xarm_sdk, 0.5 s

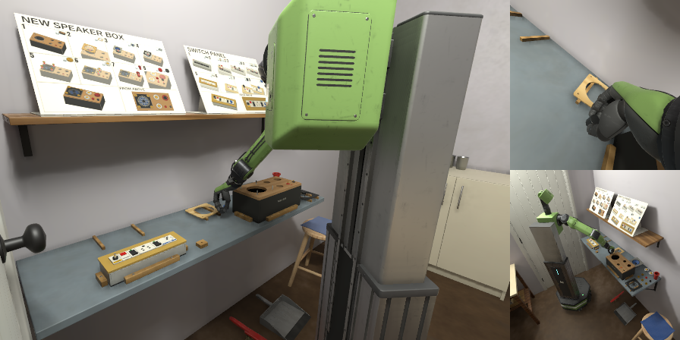R 231 -582 816, 0 1 -100, 73 -68 -1, 13, tips 15 33 123, 23 62 125, 6 61 125, -10 42 57. Base. Camera 201 492 1271, -10 -96 -25, -100 9 3
arm.set_servo_cartesian([231.4, -581.9, 815.6, -179.6, -0.1, 47.3])
arm.set_gripper_position(116)
arm.move_thumb(15.5, 33.4, 123.3)
arm.move_index(23.2, 61.5, 125.0)
arm.move_middle(6.3, 61.3, 124.6)
arm.move_ring(-9.9, 42.2, 56.6)
base.move(0.0, 0.0, 0.0)

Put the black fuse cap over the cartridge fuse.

arm.set_servo_cartesian([231.4, -581.6, 854.0, -179.9, -0.2, 47.3])
arm.set_gripper_position(0)
arm.move_thumb(17.4, 50.1, 117.5)
arm.move_index(21.6, 51.5, 121.8)
arm.move_middle(6.0, 52.7, 121.0)
